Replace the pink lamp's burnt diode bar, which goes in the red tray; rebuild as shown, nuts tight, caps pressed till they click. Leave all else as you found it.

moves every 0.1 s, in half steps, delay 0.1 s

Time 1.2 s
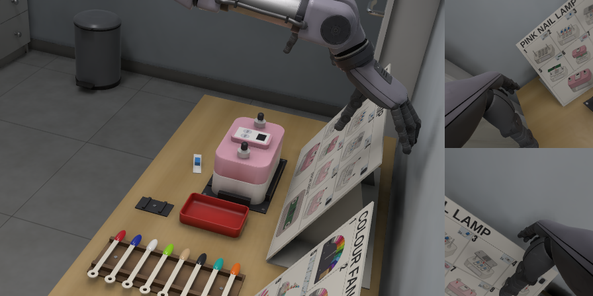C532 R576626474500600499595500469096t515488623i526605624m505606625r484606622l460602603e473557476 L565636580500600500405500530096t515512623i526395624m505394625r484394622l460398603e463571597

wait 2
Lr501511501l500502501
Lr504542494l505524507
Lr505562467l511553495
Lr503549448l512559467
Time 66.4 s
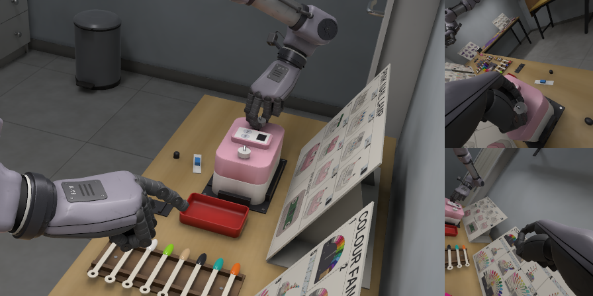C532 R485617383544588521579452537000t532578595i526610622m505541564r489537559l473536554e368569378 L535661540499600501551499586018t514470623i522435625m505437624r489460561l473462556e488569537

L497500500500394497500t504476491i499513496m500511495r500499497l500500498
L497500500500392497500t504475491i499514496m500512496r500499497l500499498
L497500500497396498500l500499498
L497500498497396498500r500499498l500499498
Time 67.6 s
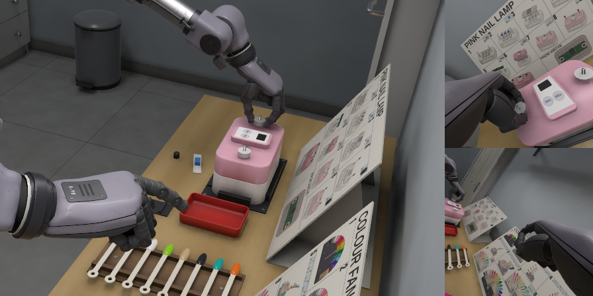C532 R484617383544588520579452537000t532578595i526610622m505541564r489537559l473536554e368570378 L534661540499600499400499506018t514470624i522436625m505437625r488457555l472460551e439576545

L501502496503414500500
L501500496503404500500
L502500497503398500500
L502500497503396500500
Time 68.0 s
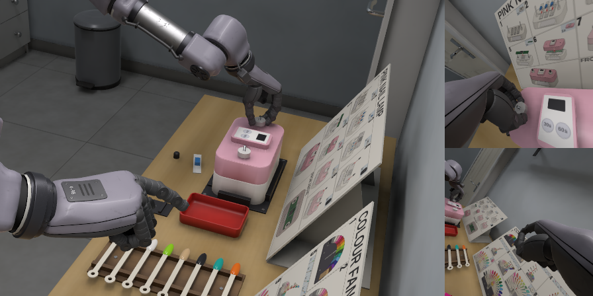C532 R484617383544588520579452537000t532578595i526610622m505541564r489537559l473536554e368570378 L535661539499600499426499433018t514470624i522436625m505437625r488457555l472460551e440581532

L501500498503396500500
L503500500503394500500
L503500500503392502500
L503500500503394502500
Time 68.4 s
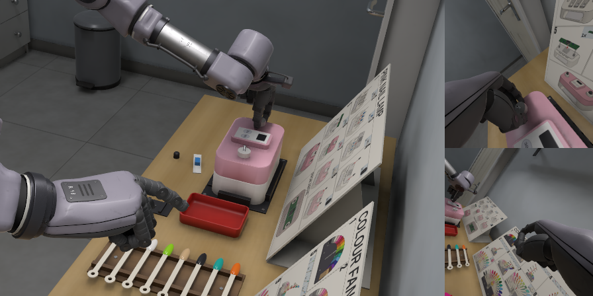C532 R484617383544588520579452537000t532578595i526610622m505541564r489537559l473536554e368570378 L535661539500600499486499401018t514470624i522436625m505437625r488457555l472460551e454585519

L503500500502396501500t506475490l500499500
L503500500500396503500
L502500501500398503500
L502498501500408503500
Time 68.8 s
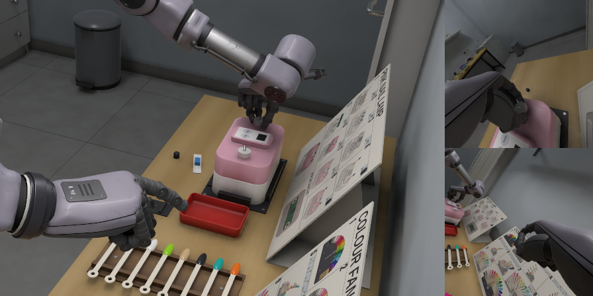C532 R485617383544588520579452537000t532578595i526610622m505541564r489537559l473536554e368570378 L535661539501600500566500425018t516470624i522436625m505437624r488457555l472459551e475581514

L500498500500428503500
L500500500500450503500
L500500500500472500500
L500500500500490500500t503475491i499514495m500510496
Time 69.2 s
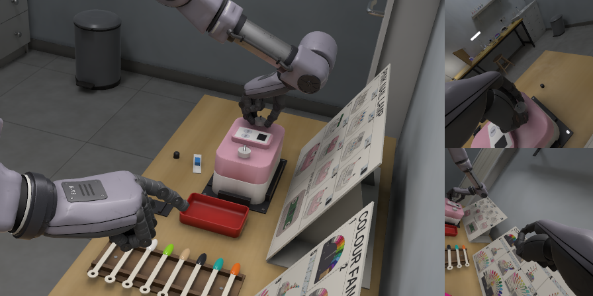C532 R484617383544588520579452537000t532578595i526610622m505541564r489537559l473536554e368570378 L535661539500600501586500450018t517470624i522436625m505438624r488457555l472459551e485577515

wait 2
Lt502480493i499512496m500508497
Lt501492498i500504499m500503499
L500500500500502500500t501500500i500499500m500499500
L500500500500506500500t500501500
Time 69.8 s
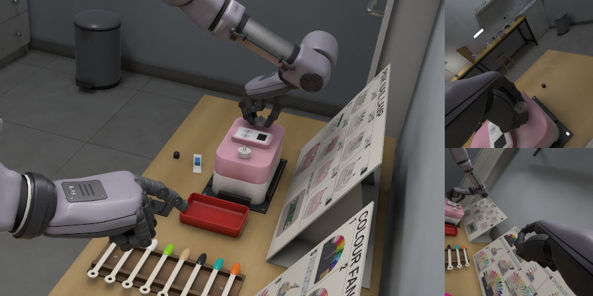C532 R484617383544588520579452537000t532578595i526610622m505541564r489537559l473536554e368570378 L535661539500600501586500449020t516471624i522435625m505436625r488457555l472459551e486577514

L500500500500518500500i500499500
L500500500500534500500t500500499m500499500
L498500499500560500500t500502500i500498500m500497500
L498500499500582500500t500506500i501494500m500493500r500501503l500501502
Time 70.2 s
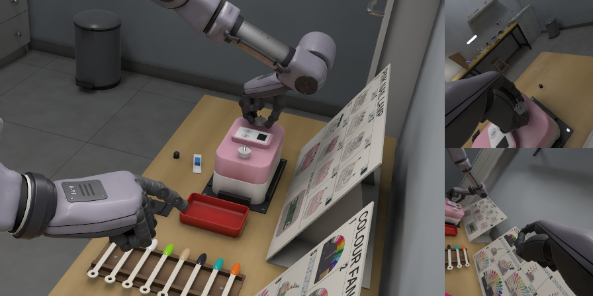C532 R485617383544588520579452537000t532578595i526610622m505541564r489537559l473536554e368570378 L535661539500600500575500434023t516472624i522433625m505435625r488457555l472459551e479580514

L498502499500596500500t499506501m500493500r500502506l500501504
L498502499500602500500t499504500i500497500m500496500r500503507l500501504
L498500499500606500500t499501500r500501506l500501504
L498500499498604499500i500501500r500500504l500501504
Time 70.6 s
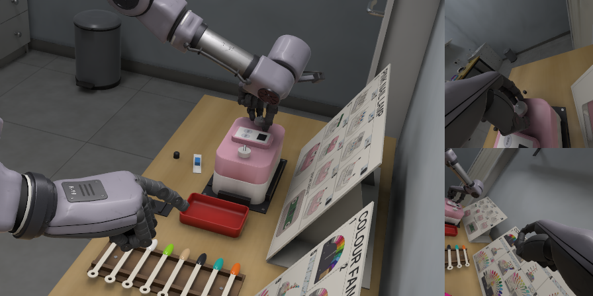C532 R484617383544588520579452537000t532578595i526610622m505541564r489537559l473536554e368570378 L535661539499600500513500401035t516478624i523428625m505428625r489460562l473461555e459585516

L498500499498608499500r500500503l500501503
L497500500500608497500l500501502
L499500502500606497500
L499500502498606499500
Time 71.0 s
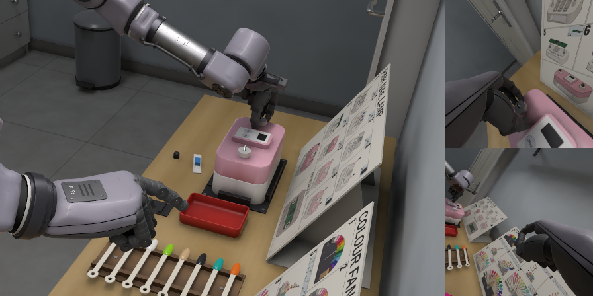C532 R484617383544588521579452537000t532578595i526610622m505541564r489537559l473536554e368570378 L535661539499600501430500428034t515478624i523429625m505428625r489460566l473462559e442583528

L499498502497604498500l500500501
L499498502496602499500
L499498502498590499500
L502498501498580499500
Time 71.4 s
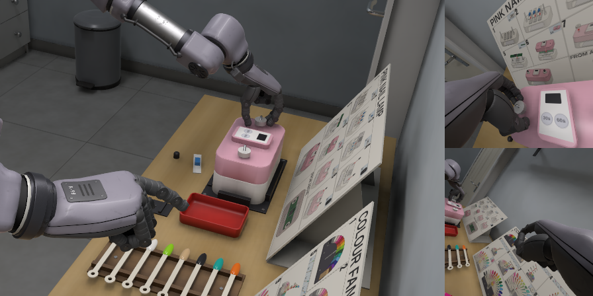C532 R484617383544588521579452537000t532578595i526610622m505541564r489537559l473536554e368569378 L534661539499600501400499494034t515478624i523429625m505428625r489460566l473462560e437577542

L500500503497576500500
L502500504497576500500
L503498502497574500500
L502498501499578502500
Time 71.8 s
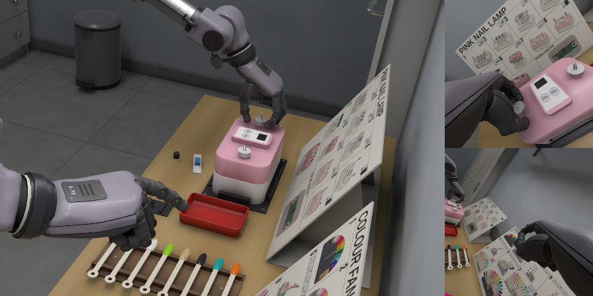C532 R484617383544588520579452537000t532578595i526610622m505541564r489537559l473536554e368570378 L534661540500600502412499548034t515478624i523429625m505428625r489460566l473462560e444571553

L502498501498586503500
L502496501496590502500
L503496500496596502500
L503496500496604502500
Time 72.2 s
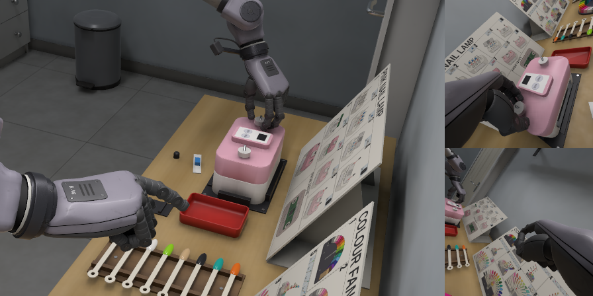C532 R484617383544588520579452537000t532578595i526610622m505541564r489537559l473536554e368570378 L534661540500600502461498592034t515478624i523429625m505428625r489460566l473462560e460569556

L504496498498606503500
L503498500498604503500
L501498498499606504500
L502496497500606503500
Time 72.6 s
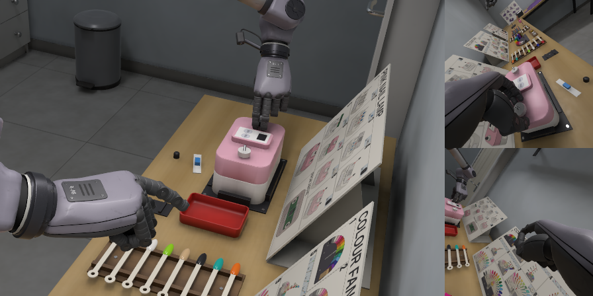C532 R484617383544588520579452537000t532578595i526610622m505541564r489537559l473536554e368570378 L535661540501600500538499592034t515478624i523429625m505428625r489460566l473462560e482570542

L504496495500602503500
L501498496502594504500
L502496497502572504500
L500498497502548504500
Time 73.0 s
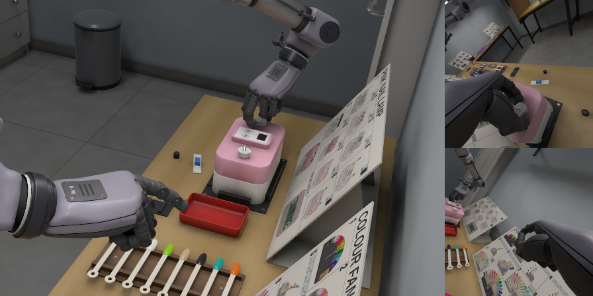C532 R485617383544588520579452537000t532578595i526610622m505541564r489537559l473536554e368570378 L535661540501600500585499553034t515478624i523429625m505428625r489460566l473462560e497568526

L500498500502524501500
hold
hold
hold
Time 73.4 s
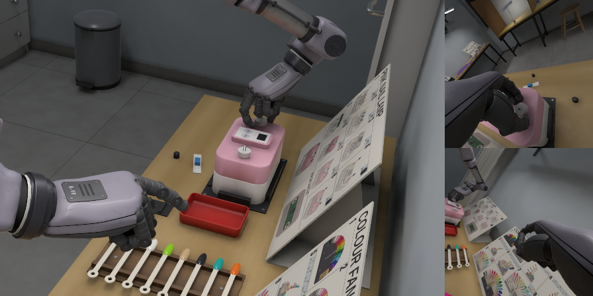C532 R484617383544588520579452537000t532578595i526610622m505541564r489537559l473536554e368570378 L535661540500600500592500539034t515478624i523429625m505428625r489460566l473462560e498568524

Lt500499500i500502500m500501500
Lt500496500i500505500m500505500
L500500500500498500500t500492500i500505500m500508500
Lt500491500i500505500m500504500
Lt500502500i500505500m500504500
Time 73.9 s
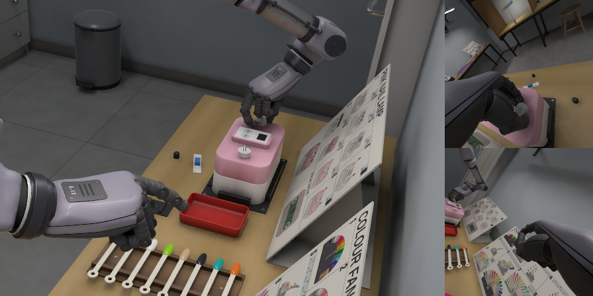C532 R484617383544588520579452537000t532578595i526610622m505541564r489537559l473536554e368570378 L535661540500600500592500540024t515473624i522433625m505434625r489460566l473462560e498568524

L498500499500496500500t500499500i500501500m500501500
L498500499500482500500t501488497i500506498m500505498r500500498l500500498
L499500502500464500500t502476493i499509497m500509496r500500497
L499502502500440500500t501484495i500506498m500506498r500500497l500500497
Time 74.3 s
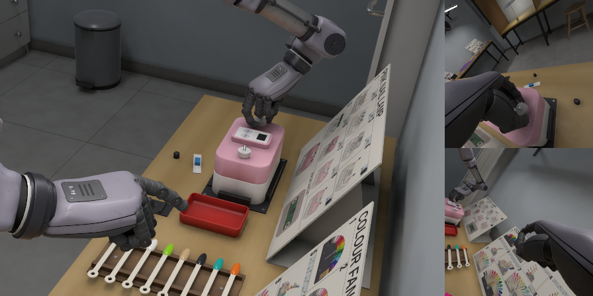C532 R485617383544588520579452537000t532578595i526610622m505541564r489537559l473536554e368570378 L535661540500600501585500552019t514471624i522436625m505437624r489460564l473462558e496568527

L500500500500418500500t502484495i499507498m500506498r500500497
L499500502500402500500t503482494i499510497m500508497r500500497l500500498
L497500500498396499500t504480493i499511496m500510496r500500497l500500498
L497500500500396497500t504477492i499513496m500511495r500500497l500500498
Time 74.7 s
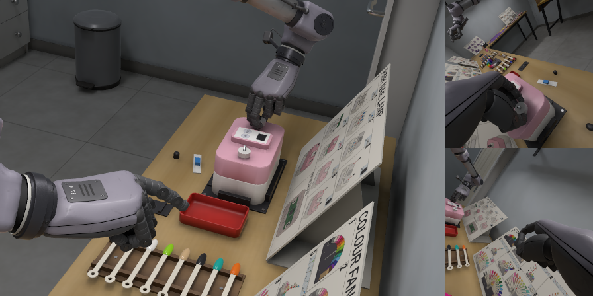C532 R485617383544588521579452537000t532578595i526610622m505541564r489537559l473536554e368569378 L535661540499600501533499594018t514470624i522436625m505437624r489460560l473462556e481570542

L497500500500396497500t504476491m500511495r500499497l500500498
L498500499497394498500l500499498
L498500499497394498500r500499498l500499498
L498500499500402497500
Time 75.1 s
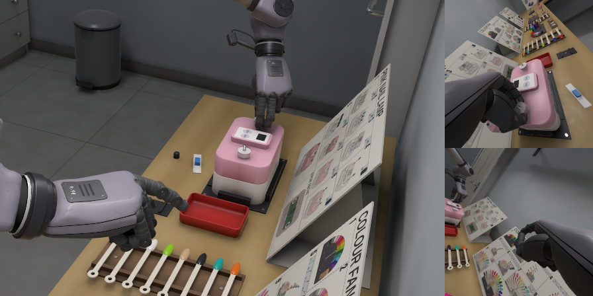C532 R484617383544588521579452537000t532578595i526610622m505541564r489537559l473536554e368569378 L535661540498600501456499590018t514470624i522436625m505437624r488459557l473461553e460568556

L498502499501410498500r500499499l500499498
L498500499501414498500
L500500497501418496500
L500500497502420497500
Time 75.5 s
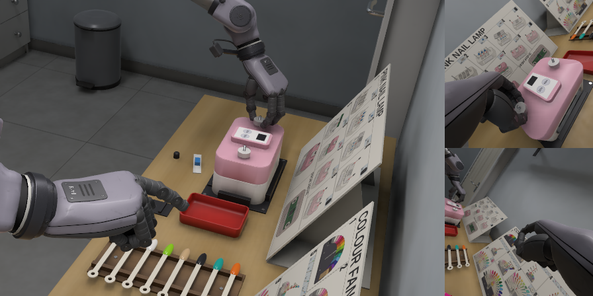C532 R485617383544588520579452537000t532578595i526610622m505541564r489537559l473536554e368570378 L534661540498600500414498552018t514469624i522436625m505437624r488458556l472460551e444571554

L500500497502422497500
L500500497502422497500
L501500496501420498500
L502500497503410500500
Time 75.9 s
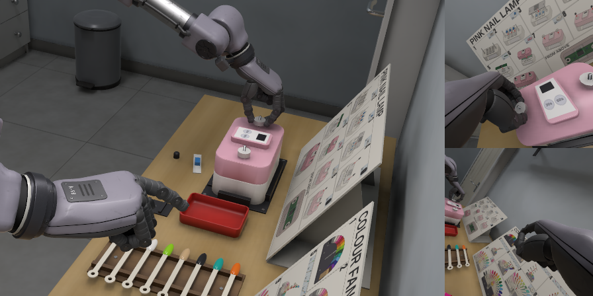C532 R484617383544588520579452537000t532578595i526610622m505541564r489537559l473536554e368570378 L534661539499600499400499496018t514469624i522435625m505437624r488458556l472460551e437577542

L502500497503402500500
L502500497504400498500
L504500498503394500500
L504500498503392500500
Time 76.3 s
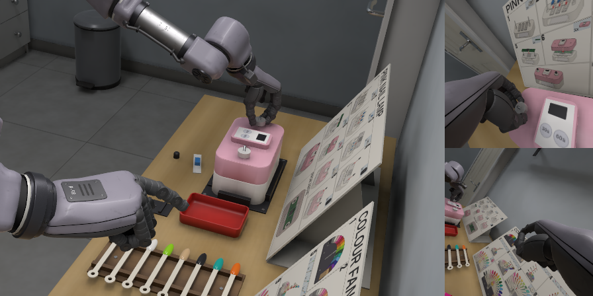C532 R484617383544588520579452537000t532578595i526610622m505541564r489537559l473536554e368570378 L535661539500600499435499424018t514469624i522436625m505437624r488458556l472460551e442583528

L503500500503392500500
L503500500502396501500
L503500500500394503500
L503500500500394503500
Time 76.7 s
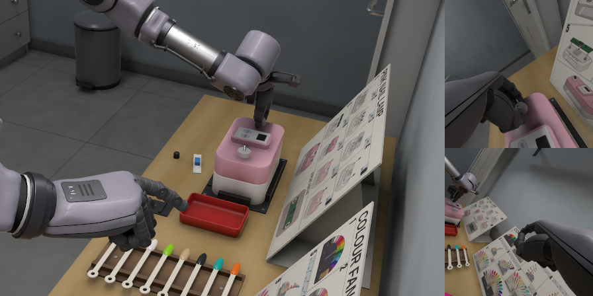C532 R484617383544588520579452537000t532578595i526610622m505541564r489537559l473536554e368570378 L535661539501600499509499400018t514470624i522436625m505437624r488458556l472460551e460584517

L503500500503394502500
L502498501502398504500t505476491i499513495r500499500l500499500
L500498500500410503500
L500498500499432502500
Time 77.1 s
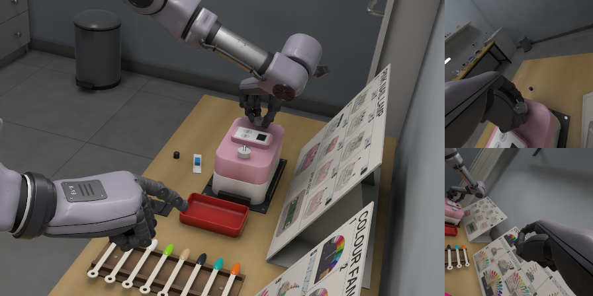C532 R485617383544588520579452537000t532578595i526610622m505541564r489537559l473536554e368570378 L535661539500600500569500427018t515469624i522436625m505437624r488457556l472460551e480579514

L500498500499454502500
L500496500500476503500
L502494501
L502492501500500500500
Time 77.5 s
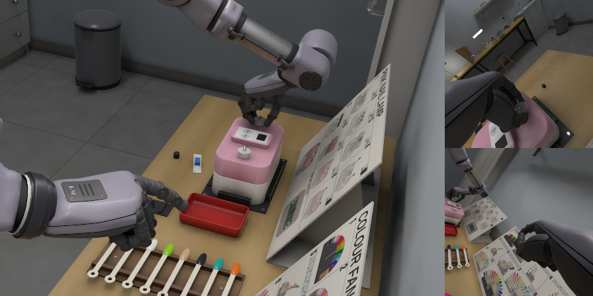C532 R485617383544588520579452537000t532578595i526610622m505541564r489537559l473536554e368570378 L535660539499600500587501450018t516470624i522435625m505437624r488457556l472460551e485577515

L500488500
L500488500
L500492500
hold
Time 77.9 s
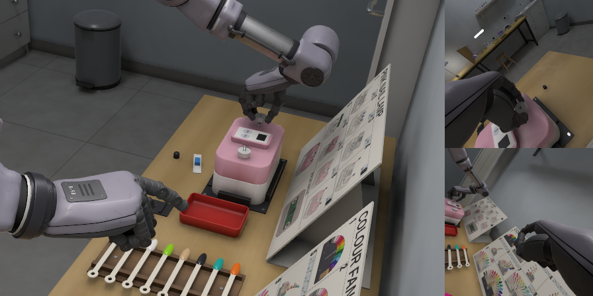C532 R484617383544588520579452537000t532578595i526610622m505541564r489537559l473536554e368570378 L535658539500600500587500450018t516470624i522435625m505437624r488457556l472460551e484577516

hold
hold
L500494500500514500500t502480493i499512497m500508497
L500486500500530500500t501485495i499509497m500506498
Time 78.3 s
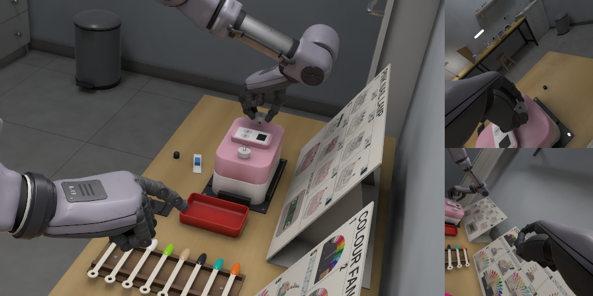C532 R485617383544588520579452537000t532578595i526610622m505541564r489537559l473536554e368570378 L535657539500600500585500447018t516470624i522435625m505437624r488457556l472460551e483578516

L500476500500552500500t500489497i499507498m500504499
L500470500500572500500t500492497i500506498m500503499
L495468504500586500500t501493498i500505499m500502499
L486474509500592500500t501494498i500504499
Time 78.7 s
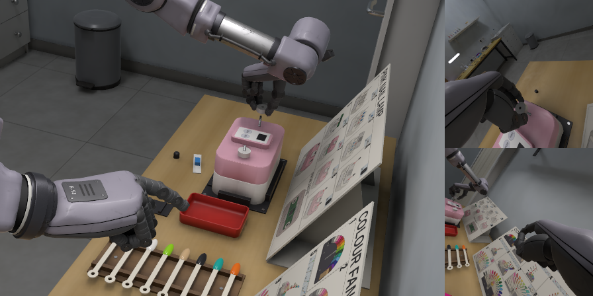C532 R485617383544588520579452537000t532578595i526610622m505541564r489537559l473536554e368570378 L535650540500600500540500409020t515471624i522435625m505436624r488457556l472460551e468583517

L472494525500594500500t501495499
L458516538500594500500t501496499i500503499m500501500
L445530549501600498500
L440538553500604497500t500496499r500500501l500501501
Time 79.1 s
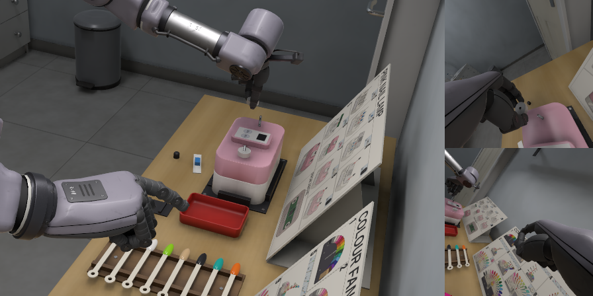C532 R485617383544588521579452537000t532578595i526610622m505541564r489537559l473536554e368570378 L527653547499600501479501402021t516471624i522435625m505436625r488457556l472460551e443582529

L443550552498600499500
L449562547498590499500t500497500r500501501
L458582538498576499500r500501501l500500501
L466596530498560499500i500502500
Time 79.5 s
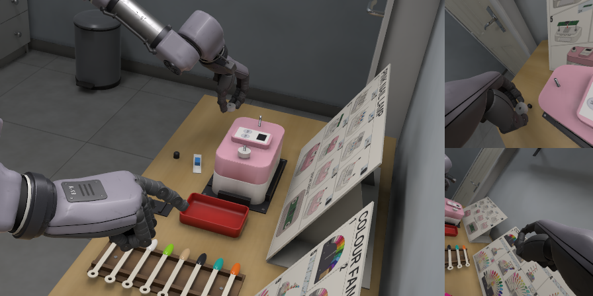C532 R484617383544588521579452537000t532578595i526610622m505541564r489537559l473536554e368569378 L516666557499600502423500437021t515472624i522435625m505436625r488458557l472460552e428574544

L478594521497540498500t501496499r500500501
L486580512497522498500t501495499i500503500m500502500
L491560506498510499500i500504499
L496540502
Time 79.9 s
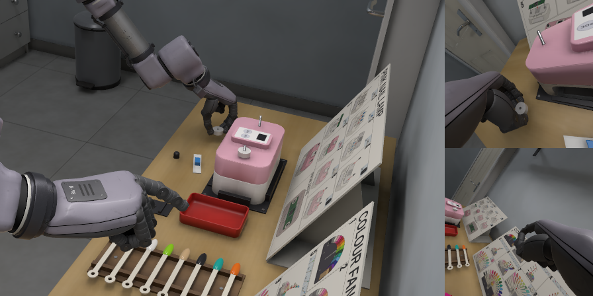C532 R484617383544588520579452537000t532578595i526610622m505541564r489537559l473536554e368570378 L513684560500600501411501454020t515472624i522435625m505436625r488458558l472460553e436577542

L499522502
L500508500499500502500
hold
hold
